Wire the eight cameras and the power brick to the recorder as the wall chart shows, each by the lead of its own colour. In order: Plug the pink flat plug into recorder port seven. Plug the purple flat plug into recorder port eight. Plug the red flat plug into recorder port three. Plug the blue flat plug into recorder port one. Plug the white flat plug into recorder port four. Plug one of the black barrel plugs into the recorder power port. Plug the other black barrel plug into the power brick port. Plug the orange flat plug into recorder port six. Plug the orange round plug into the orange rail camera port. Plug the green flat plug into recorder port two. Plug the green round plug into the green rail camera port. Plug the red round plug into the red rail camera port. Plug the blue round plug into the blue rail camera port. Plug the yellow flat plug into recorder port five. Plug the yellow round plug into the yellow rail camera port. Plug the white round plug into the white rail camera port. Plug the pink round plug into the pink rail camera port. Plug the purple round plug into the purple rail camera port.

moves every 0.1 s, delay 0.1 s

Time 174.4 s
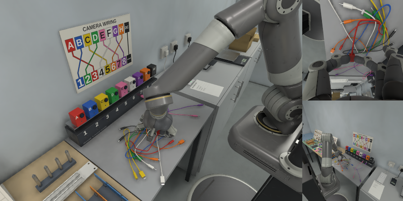C537 R509647388506593536409491540009t500481659i530595676m500514661r470595676e579517377

R520474518505503497500m500476484
R521477520505503497500t500516490i500501500m500475483r500502499
R520479520505504497500t500517490i500502499
R520481519504504497500t500517489m500474482
R519483520503503497500m500473482
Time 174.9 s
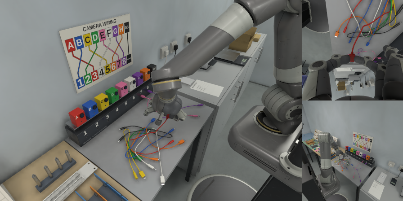C537 R521633398513589544411491545009t500482659i530597675m500514661r470596676e591512378

R518485520503503498500
R517487519502503499500i500499501m500474482r500499500
R516488518502503499500t500513492i500496502m500479487r500497501
R515489517502502498500t500510494i500494503m500484490r500495502
R513491515501502499500t500509494i500496502m500485491r500497501
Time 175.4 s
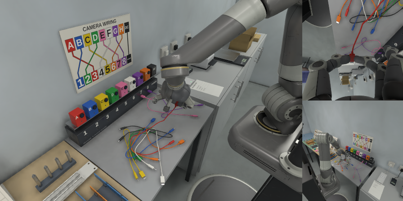C537 R531625410518587546414491550008t500482659i530594677m500514661r470594676e600509379

R510493512501502499500i500499500r500499500
R507495508r500501500
hold
hold
hold
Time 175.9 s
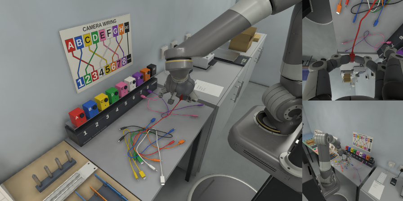C537 R534622413519586547414491551009t500482659i530593677m500514661r470594677e603508380

hold
hold
hold
hold
R499499500
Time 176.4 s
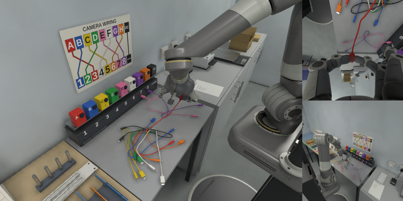C537 R534622413519586547414491551009t500482659i530593677m500514661r470594677e603508380

R494499498499497500500
R487499496499494501500
R480499493498491501500
R473498491497488501500
R468497489496486501500t500510494i500501500m500483490r500501499
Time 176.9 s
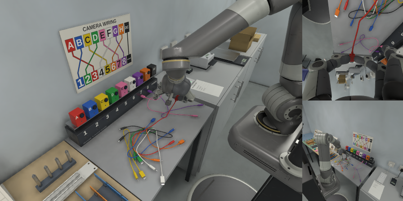C537 R525622410512588546408492539009t500482659i530593677m500514661r470594677e601509380

R464497488495484501500t500512493m500481488
R461497487495483502500t500514492m500478486
R459497487495482502500t500515491m500476484
R457498486494481502500t500517489m500474481
R455500486494480502500t500519488m500471479
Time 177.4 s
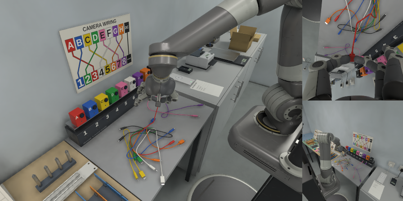C537 R503621403497592539401493508008t500482659i530594677m500514661r470595676e593511380

R454505486495479501500
R454511485496477501500
R456518486496476500500
R458522486496476500500
R458524487496475500500
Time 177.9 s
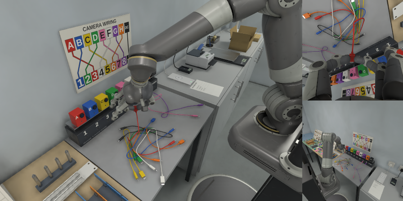C537 R478628394483595527406493466008t500482659i530594677m500514661r470595676e577518383

R459525488497476500500
R462527492497476500500
R466530497497477500500
R477533510498481500500
R489535521499484501500
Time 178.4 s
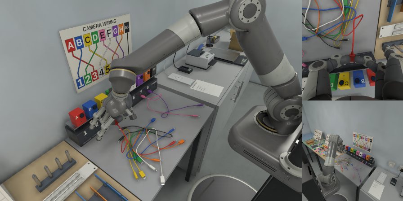C537 R458644392477596514429493430008t500482659i530594677m500514661r470595676e561530391

R497533526499485501500
R500530527500486500500
R500528527500489500500
R499526526500491500500
R499522524500494499500
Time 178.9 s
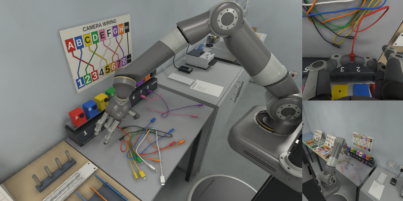C537 R457661406475597508448493415008t500482659i530594677m500514661r470595676e556538404

R498518523501496499500
R495514521501497499500t500517489m500473481r500499501
R494512519500497499500t500514491i500497501m500478485r500497502
R493509515499497499500t500511494i500495502m500483490r500494502
R493506512499497499500t500509494i500497501m500485491r500497501
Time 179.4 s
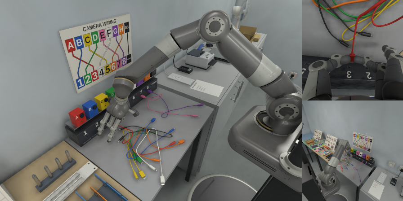C537 R454669417477597506454495412008t500482659i530592677m500514661r470592677e552546412

R495502506500498500500i500501500r500500499
Rr500503499
hold
hold
Ri500501499r500501500
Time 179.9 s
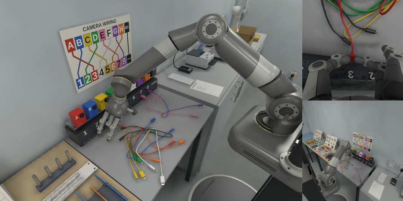C537 R453669418477597506455495411008t500482659i530593677m500514661r470593677e551548413

hold
hold
hold
hold
hold
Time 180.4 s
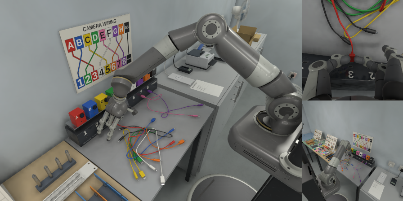C537 R453669418477597506455495411008t500482659i530594676m500514661r470594677e551548413

hold
hold
hold
R495499504500500499500
R490499506500500498500
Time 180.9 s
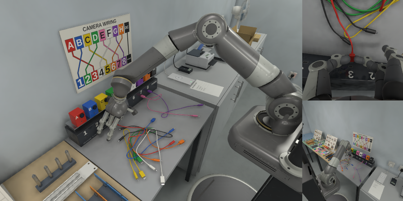C537 R451669420478597506455495411008t500482659i530594676m500514661r470594677e551549413

R490499506
R494500504
R496499503501500500500
R497500503
R496500502
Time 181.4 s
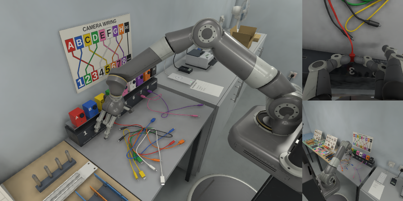C537 R448669421479598506455496411009t500482659i530594676m500514661r470594677e548552413

R496500503
R496500503t500511494m500482489r500501499
R495500504t500513492m500479487
R495499505t500515491m500477485
R494499505t500516490m500475483
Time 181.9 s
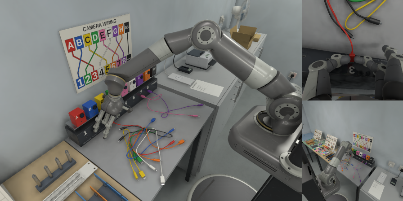C537 R447669422479598506455496411009t500482659i530594676m500514661r470594676e548553413

Rt500518489m500472481
Rt500519488m500471479
Rm500472480
hold
hold
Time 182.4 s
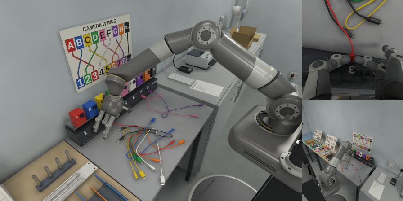C537 R447669422479598507455497411008t500482659i530594676m500514661r470595676e548553413

hold
hold
Rt500514491m500477486
Rt500505497m500492496
Rt500499500m500501500
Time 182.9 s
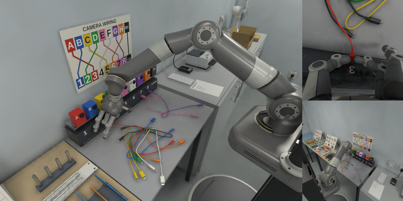C537 R447669422479598507455497411008t500482659i530594676m500514661r470595676e548553413

Rt500498500m500502500
Rt500496500m500504500
R496499504499502499500t500495500m500505500
Rt500497500
hold
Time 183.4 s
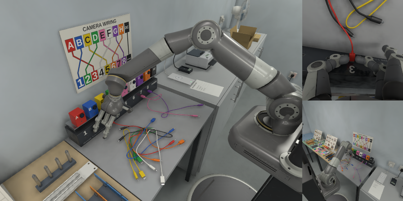C537 R447669422478597507456497410017t500478659i530594676m500518661r470595676e548553413

R498500502499503499500
R506502497498507503500
R515505492497510507500
R514507493498508505500r500499500
R507507496t500507499i500531481m500494499r500530481
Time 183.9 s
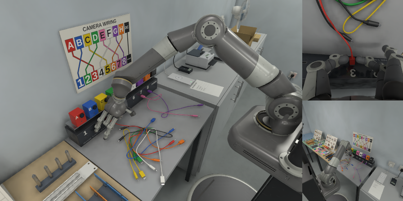C537 R451671420471596508448491415018t500478659i530595676m500519661r470595676e551548412

R501508498
R501507499m500494499
R500502499t500504500m500494500
R498499498t500503500m500495500
R496499498t500503500m500495500
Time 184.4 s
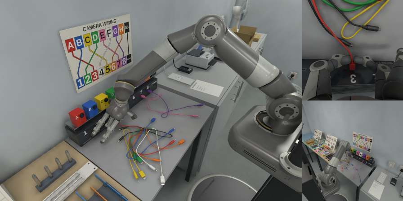C537 R451673419472596508448491415003t500484658i530624657m500511660r470624657e550549412

R496498500500499500500t500499500m500495500
R495498501t500505497i500498502m500491495r500499501
R494498502500499500500t500512493i500493506m500481488r500495504
R493498502500498500500t500519488m500474480r500491507
R492498504500498501500i500492506r500492507
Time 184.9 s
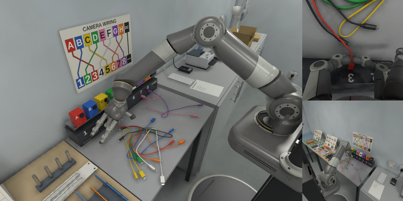C537 R450673419473596507449492414000t500486657i530620661m500508659r470620661e549550412

R491498505500498501500t500517490i500492506r500492506
R489498504500497501500i500492506r500492506
R489498504i500492505r500492506
R491497503i500492505m500476483r500492505
R491496504501498500500i500492505r500493504
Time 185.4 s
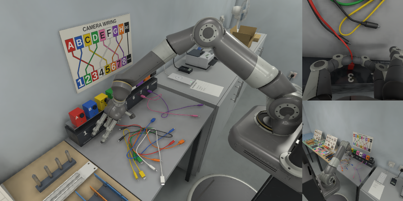C537 R449673419472596506450491414000t500487656i530608669m500507659r470609669e549551413

Ri500492505r500497502
Ri500492505r500496502
Ri500494503r500495502
Rr500497501
Rr500497502
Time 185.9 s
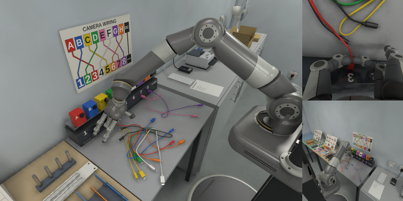C537 R449673419472596507451492413000t500487656i530598675m500507659r470601674e549551413

R490494503i500498501r500495502
R490493502
Ri500497501r500498501
R490494503r500498501
hold
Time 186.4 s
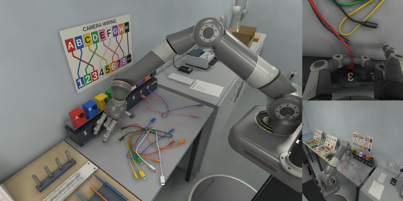C537 R449673419473596506451492413000t500487656i530595676m500507659r470597676e549551413

hold
R489495502500498501500
R491496502t500514492i500503499m500479485r500502499
R495499503501499501500t500505497i500515492m500492493r500514492
R497500502501500501500t500494501i500521488m500508500r500522487
